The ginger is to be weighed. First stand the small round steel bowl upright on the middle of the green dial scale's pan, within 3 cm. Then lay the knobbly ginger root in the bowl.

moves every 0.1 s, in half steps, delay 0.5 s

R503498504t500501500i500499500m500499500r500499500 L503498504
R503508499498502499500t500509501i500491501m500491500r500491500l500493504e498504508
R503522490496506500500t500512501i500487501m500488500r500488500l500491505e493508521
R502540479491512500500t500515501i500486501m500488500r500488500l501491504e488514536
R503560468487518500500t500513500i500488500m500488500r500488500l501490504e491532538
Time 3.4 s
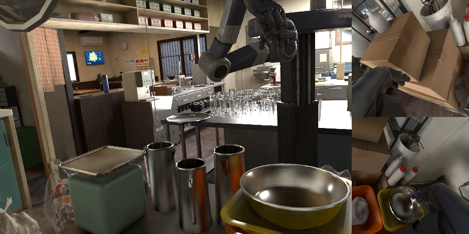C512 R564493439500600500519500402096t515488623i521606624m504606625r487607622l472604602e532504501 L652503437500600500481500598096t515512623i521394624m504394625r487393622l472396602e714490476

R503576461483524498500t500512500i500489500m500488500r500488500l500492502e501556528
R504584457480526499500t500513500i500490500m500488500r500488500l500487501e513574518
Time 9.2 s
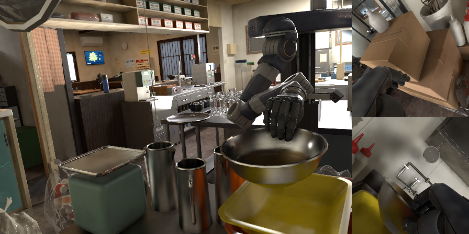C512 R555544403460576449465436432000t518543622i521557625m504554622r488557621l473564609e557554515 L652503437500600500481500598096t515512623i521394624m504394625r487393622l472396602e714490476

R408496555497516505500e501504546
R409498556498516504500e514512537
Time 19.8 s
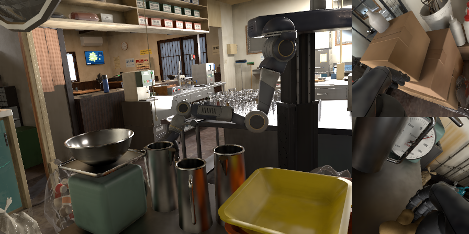C512 R481601521500600500418500443040t515510624i521574625m503558627r487579621l472560609e574564524 L652503437500600500481500598096t515512623i521394624m504394625r487393622l472396602e714490476

R459410467497504505500
R456406463496504507500
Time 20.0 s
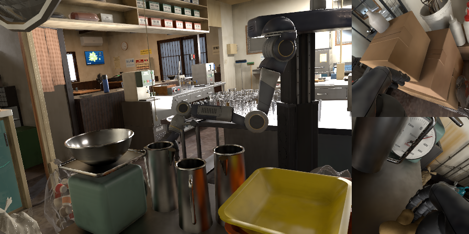C512 R480599520499600500418499443040t515510624i521574625m503558627r487579621l472560609e573564524 L652503437500600500481500598096t515512623i521394624m504394625r487393622l472396602e714490476

R456404463496504507500
R459404462495504506500
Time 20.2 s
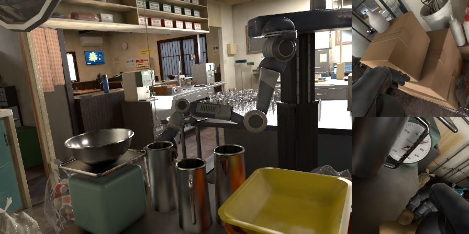C512 R476592517498600498418498443040t515510624i521574625m503558627r487579621l472560609e571563523 L652503437500600500481500598096t515512623i521394624m504394625r487393622l472396602e714490476

R458406460495504506500
R456408459496504507500
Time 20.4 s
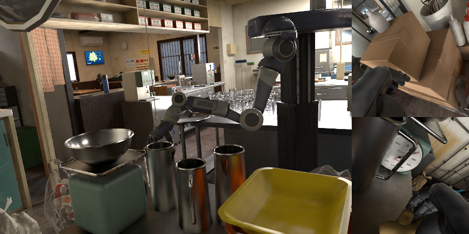C512 R471582513496600497417495445040t515510624i521574625m503558627r487579621l472560609e566560521 L652503437500600500481500598096t515512623i521394624m504394625r487393622l472396602e714490476

R456410454496504507500
R456412450496504507500
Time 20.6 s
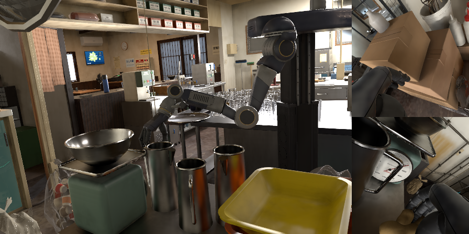C512 R468574509494600496416493446040t515510624i521574625m503558627r487579621l472560609e560556519 L652503437500600500481500598096t515512623i521394624m504394625r487393622l472396602e714490476

R456416445496504507500
R457420439496504507500
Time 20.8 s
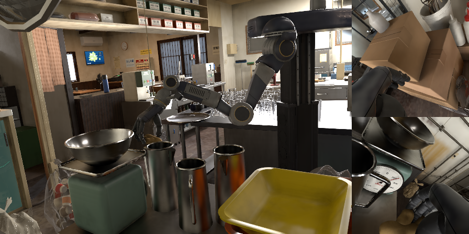C512 R463564505492599494416490447040t515510624i521574625m503558627r487579621l472560609e554552517 L652503437500600500481500598096t515512623i521394624m504394625r487393622l472396602e714490476

R458428430495504509500
R457440423495504509500
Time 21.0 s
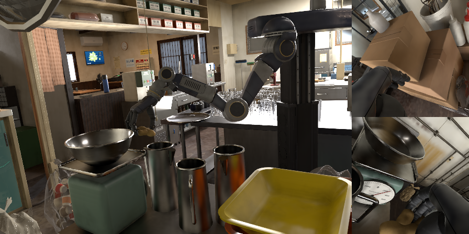C512 R456552498489599493415487449040t515510624i521574625m503558627r487579621l472560609e549546515 L652503437500600500481500598096t515512623i521394624m504394625r487393622l472396602e714490476

R461458412495504509500
R464472404495504509500
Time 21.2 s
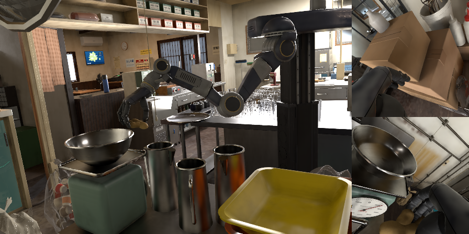C512 R451544491486599492415484450040t515510624i521574625m503558627r487579621l472560609e544540512 L652503437500600500481500598096t515512623i521394624m504394625r487393622l472396602e714490476

R469488400496504507500
R472502399496504507500
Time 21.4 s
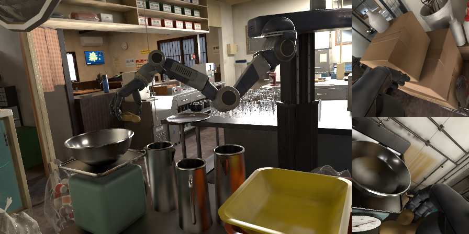C512 R446536483484598490414481452040t515510624i521574625m503558627r487579621l472560609e541534509 L652503437500600500481500598096t515512623i521394624m504394625r487393622l472396602e714490476

R475532410496504507500
R480560431496504507500
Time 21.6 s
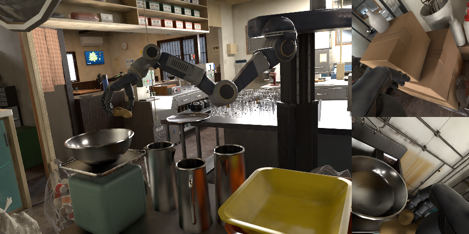C512 R442533476482598490414479453040t515510624i521574625m503558627r487579621l472560609e539528505 L652503437500600500481500598096t515512623i521394624m504394625r487393622l472396602e714490476

R489586460
R498598487
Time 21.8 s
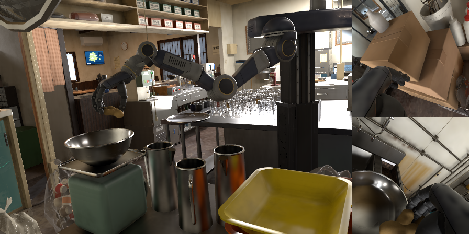C512 R439532464479597489414476455040t515510624i521574625m503558627r487579621l472560609e538522502 L652503437500600500481500598096t515512623i521394624m504394625r487393622l472396602e714490476

R504588502
R504562505
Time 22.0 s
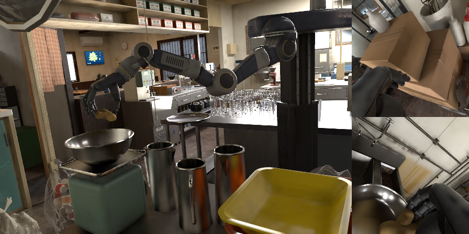C512 R435534454477597488414474456040t515510624i521574625m503558627r487579621l472560609e537518499 L652503437500600500481500598096t515512623i521394624m504394625r487393622l472396602e714490476

R504540505
R504526505
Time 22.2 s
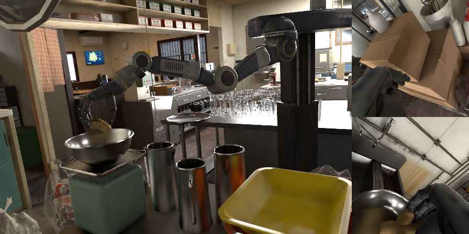C512 R434543448476596488414473457040t515510624i521574625m503558627r487579621l472560609e538518498 L652503437500600500481500598096t515512623i521394624m504394625r487393622l472396602e714490476

R503512504
R503506504t499511499i499495499m501494497r500499500
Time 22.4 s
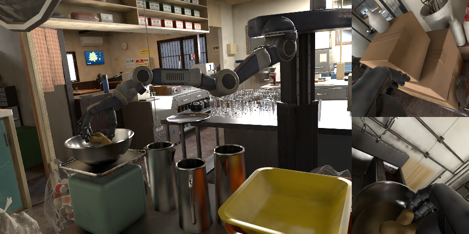C512 R434553448476596488414473457040t515510624i521574625m503558627r487579621l472560609e539522498 L652503437500600500481500598096t515512623i521394624m504394625r487393622l472396602e714490476

Rt500504500i500498500m500498499
Rt500499500i500501500m500501500r500501500l500501500
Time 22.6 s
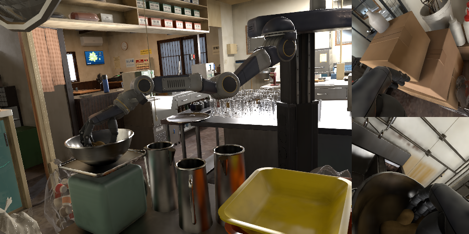C512 R434558448475596487414472457040t515510624i521574625m503558627r487579621l472560609e539523499 L652503437500600500481500598096t515512623i521394624m504394625r487393622l472396602e714490476

R503498504t500498500i500502500m500502500r500503500l500503500
Rt500497500i500503500m500503500r500504500l500504500
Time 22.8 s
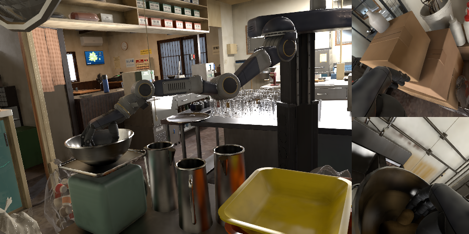C512 R434560448475596487414472457040t515510624i521574625m503558627r487579621l472560609e540524499 L652503437500600500481500598096t515512623i521394624m504394625r487393622l472396602e714490476

Rt500495500i500504500m500504500r500505500l500505500
Rt500489500i500511500m500517499r500511500l500518500
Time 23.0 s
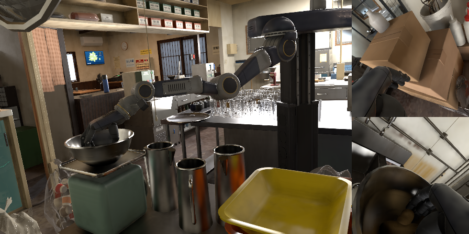C512 R434560448475596487414472457041t515510624i521574625m504558627r487579621l472560609e540524499 L652503437500600500481500598096t515512623i521394624m504394625r487393622l472396602e714490476

Rt500489499i500509500m501526498r500507500l499520501
Rt500491499i500504500m501523497r500502500l500516500
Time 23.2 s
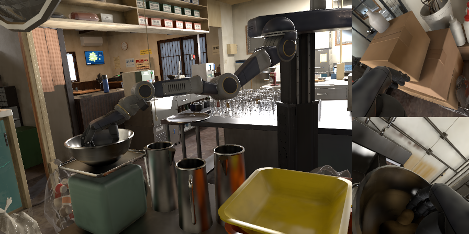C512 R434560448475596487414472457043t515509624i521575625m504559627r487580621l472561609e539524499 L652503437500600500481500598096t515512623i521394624m504394625r487393622l472396602e714490476

Rt500494499r500496500l502507499
Rm500502500r500495500l501504499
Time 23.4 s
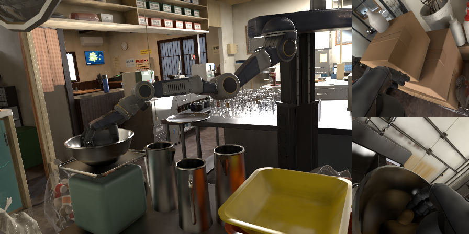C512 R434560448475596487414472457046t515508624i521578625m503561627r487583621l472564609e539524499 L652503437500600500481500598096t515512623i521394624m504394625r487393622l472396602e714490476

Rt499498500m500498501
hold
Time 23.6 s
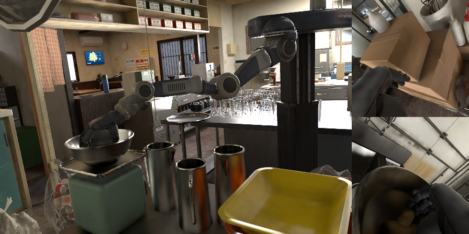C512 R434560448475596487414472457064t515502624i521585625m504576626r487590622l471578610e539523499 L652503437500600500481500598096t515512623i521394624m504394625r487393622l472396602e714490476

Rt499500500m500498500
hold
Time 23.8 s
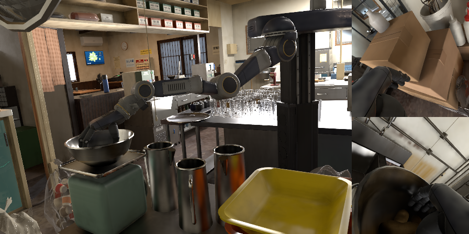C512 R434560448475596487414472457073t515499624i521585625m504588624r487588622l473585610e539523499 L652503437500600500481500598096t515512623i521394624m504394625r487393622l472396602e714490476

Rt500501500
hold
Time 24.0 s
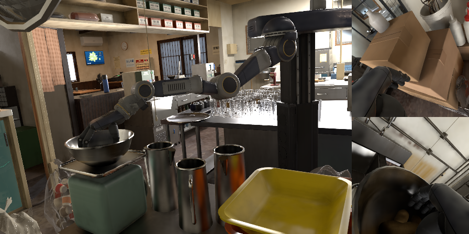C512 R434560448475596487414472457073t515498624i521585625m504587625r487586622l472587609e539523499 L652503437500600500481500598096t515512623i521394624m504394625r487393622l472396602e714490476

hold
Rt500501501
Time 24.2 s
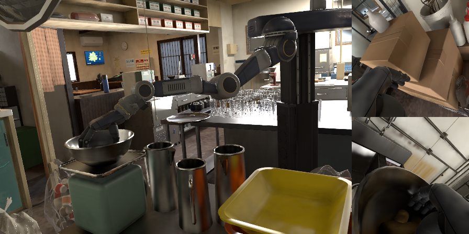C512 R434560448475596487414472457071t515499624i521585625m504585625r487585622l472587609e539523499 L652503437500600500481500598096t515512623i521394624m504394625r487393622l472396602e714490476

Rt499502501
hold
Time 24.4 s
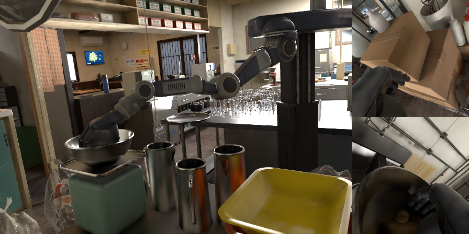C512 R434560448475596487414472457071t515499624i521585625m504585625r487585622l472587609e539523499 L652503437500600500481500598096t515512623i521394624m504394625r487393622l472396602e714490476

Rt499502500
Rt499503500
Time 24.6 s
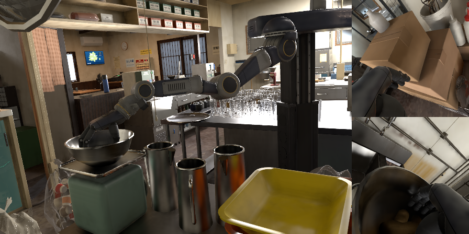C512 R434560448476596487414472457071t515499624i521585625m504585625r487585622l472587609e539523499 L652503437500600500481500598096t515512623i521394624m504394625r487393622l472396602e714490476

hold
hold
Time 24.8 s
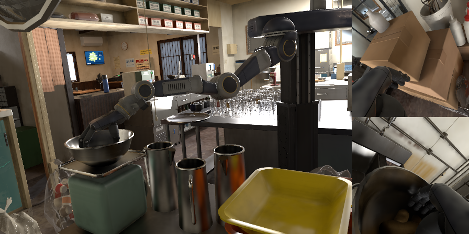C512 R434560448476596487414472457070t515499625i521585625m504585625r487585622l472587609e539523499 L652503437500600500481500598096t515512623i521394624m504394625r487393622l472396602e714490476

Rt500502500
hold
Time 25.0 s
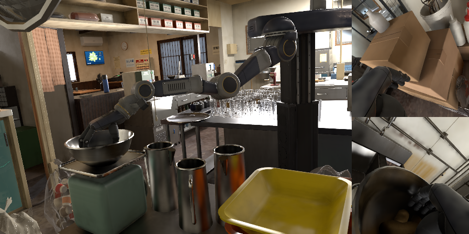C512 R434560448476596487414473457070t515500625i521585625m504585625r487585622l472587609e539523499 L652503437500600500481500598096t515512623i521394624m504394625r487393622l472396602e714490476

hold
hold
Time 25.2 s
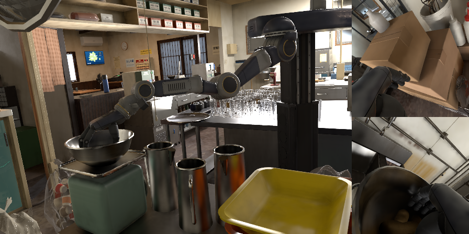C512 R434560448476596487414473457069t515501625i521585625m504585625r487585622l472587609e539523499 L652503437500600500481500598096t515512623i521394624m504394625r487393622l472396602e714490476

hold
hold
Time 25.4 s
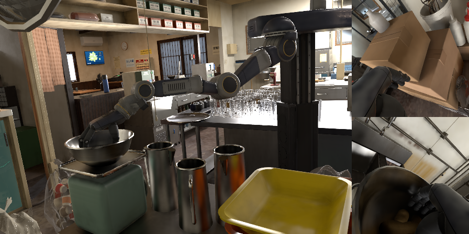C512 R434560448476596487414473457068t515501625i521585625m504585625r487585622l472587609e539523499 L652503437500600500481500598096t515512623i521394624m504394625r487393622l472396602e714490476

Rt500500499
hold
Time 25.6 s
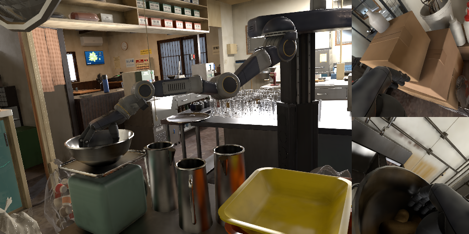C512 R434560448476596488414473457068t515502625i521585625m504585625r487585622l472587609e539523499 L652503437500600500481500598096t515512623i521394624m504394625r487393622l472396602e714490476

hold
hold
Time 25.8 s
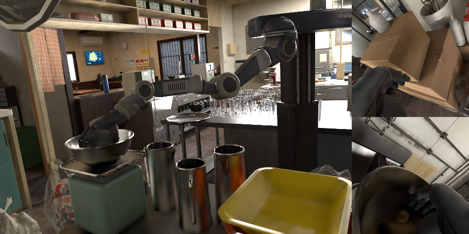C512 R434560448476596487414473457068t515502625i521585625m504585625r487585622l472587609e539523499 L652503437500600500481500598096t515512623i521394624m504394625r487393622l472396602e714490476

hold
Rt501500501
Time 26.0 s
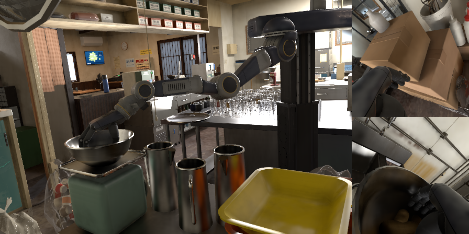C512 R434560448475596487414472457068t515502624i521585625m504585625r487585622l472587609e539523499 L652503437500600500481500598096t515512623i521394624m504394625r487393622l472396602e714490476

hold
hold
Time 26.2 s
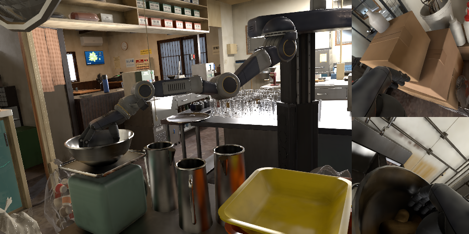C512 R434560448475596487414472457068t515502624i521585625m504585625r487585622l472587609e539523499 L652503437500600500481500598096t515512623i521394624m504394625r487393622l472396602e714490476

hold
hold
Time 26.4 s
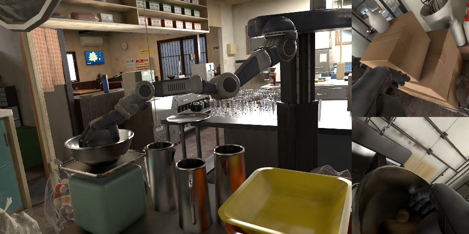C512 R434560448475596487414472457068t515502624i521585625m504585625r487585622l472587609e539523499 L652503437500600500481500598096t515512623i521394624m504394625r487393622l472396602e714490476

hold
Rt501499500
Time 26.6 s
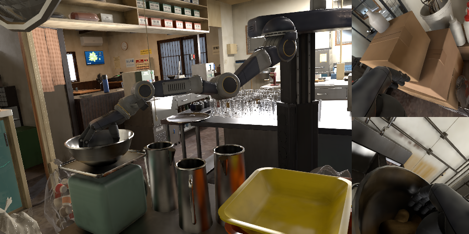C512 R434560448475596487414472457068t515502624i521585625m504585625r487585622l472587609e539523499 L652503437500600500481500598096t515512623i521394624m504394625r487393622l472396602e714490476

hold
hold
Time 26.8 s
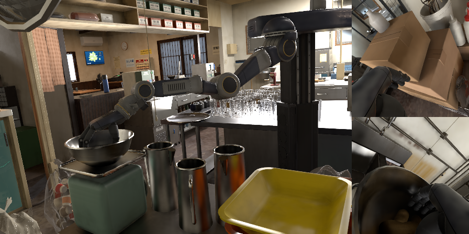C512 R434560448475596487414472457068t515502625i521585625m504585625r487585622l472587609e539523499 L652503437500600500481500598096t515512623i521394624m504394625r487393622l472396602e714490476

hold
Rt500499500
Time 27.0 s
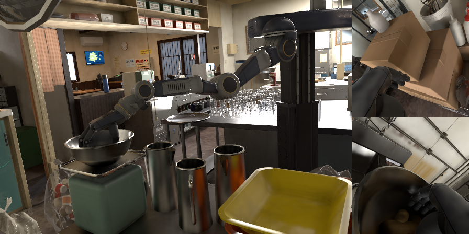C512 R434560448475596487414472457068t515502625i521585625m504585625r487585622l472587609e539523499 L652503437500600500481500598096t515512623i521394624m504394625r487393622l472396602e714490476

hold
hold
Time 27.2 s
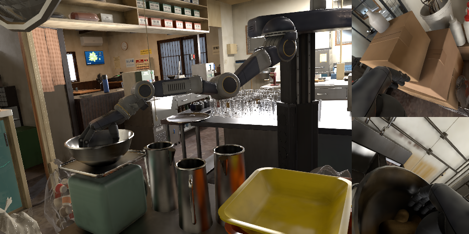C512 R434560448475596487414472457068t515502625i521585625m504585625r487585622l472587609e539523499 L652503437500600500481500598096t515512623i521394624m504394625r487393622l472396602e714490476

Rt501498500
hold
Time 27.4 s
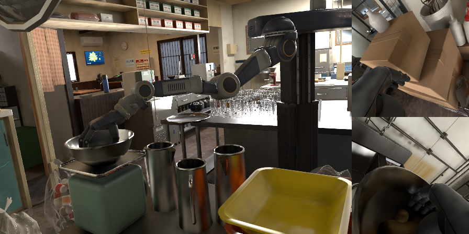C512 R434560448475596487414472457068t515502625i521585625m504585625r487585622l472587609e539523499 L652503437500600500481500598096t515512623i521394624m504394625r487393622l472396602e714490476

hold
R504486502t500503500i500503500m500503500r500503500l500503500
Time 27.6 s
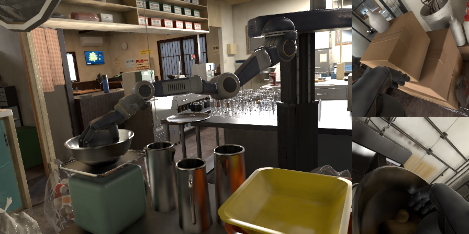C512 R434560448475596487414472457068t515502625i521585625m504585625r487585622l472587609e539523499 L652503437500600500481500598096t515512623i521394624m504394625r487393622l472396602e714490476

R504468502t500501500i500502500l501501500
R501444503t500499500i500503500m500504500r500504500l501502500
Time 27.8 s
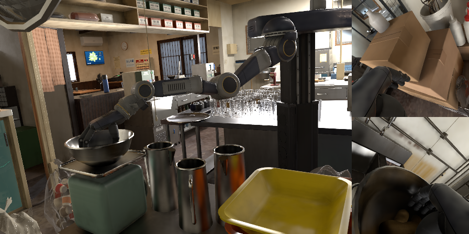C512 R434560448475596487414472457068t515502625i521585625m504585625r487585622l472587609e539523499 L652503437500600500481500598096t515512623i521394624m504394625r487393622l472396602e714490476

R503424504t500496500i500506500m500506500r500506500l500506498
R506404505t500496500i500508500m500508500r500508500l499508497
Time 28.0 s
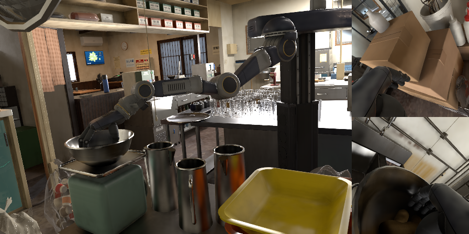C512 R434560448475596487414472457068t515502625i521585625m504585625r487585622l472587609e539523499 L652503437500600500481500598096t515512623i521394624m504394625r487393622l472396602e714490476

R511392508t500497500i500507500
R532396517
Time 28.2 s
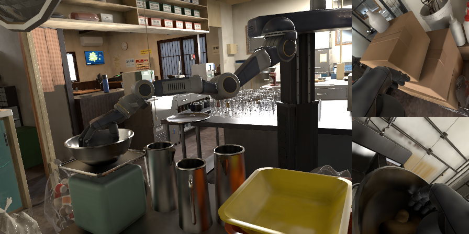C512 R434558448475596487414472457069t515503625i521587626m504587625r487587622l472589609e539523499 L652503437500600500481500598096t515512623i521394624m504394625r487393622l472396602e714490476

R556410527l500502499
R574434536
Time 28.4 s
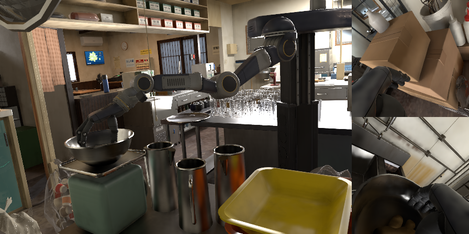C512 R434550448475596487414472457073t515501625i521589626m504590625r487590622l473591609e539521498 L652503437500600500481500598096t515512623i521394624m504394625r487393622l472396602e714490476

R578452541
R564470533
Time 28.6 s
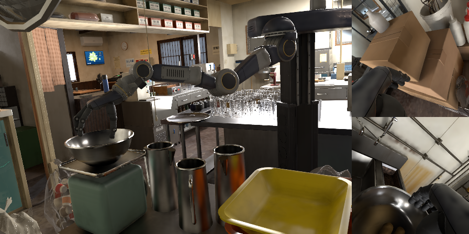C512 R435539449475596487414472457081t515498625i521595626m504595625r487595622l472595607e538518497 L652503437500600500481500598096t515512623i521394624m504394625r487393622l472396602e714490476

R543482525
R522494514501500498500
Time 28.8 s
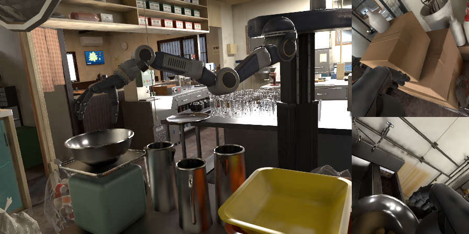C512 R440529451475596487414472457083t515498625i521596626m504596625r487596622l472595607e540521496 L652503437500600500481500598096t515512623i521394624m504394625r487393622l472396602e714490476

hold
hold
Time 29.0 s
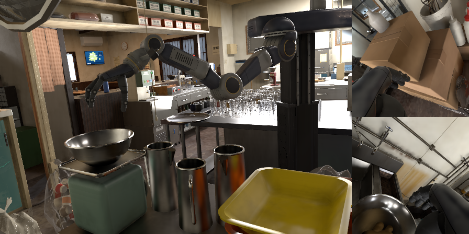C512 R450522456474596487414471458083t515498625i521596626m504596625r487596622l473595607e542526496 L652503437500600500481500598096t515512623i521394624m504394625r487393622l472396602e714490476

hold
R503496504
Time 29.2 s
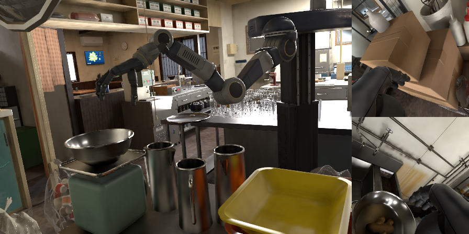C512 R453521458474596487414471457083t515498625i521596626m504596625r487596622l473595607e544529496 L652503437500600500481500598096t515512623i521394624m504394625r487393622l472396602e714490476

hold
hold
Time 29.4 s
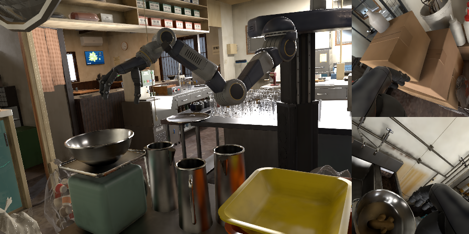C512 R454521458475596487414472457083t515498625i521596626m504596625r487596622l473595607e544529496 L652503437500600500481500598096t515512623i521394624m504394625r487393622l472396602e714489476

hold
hold
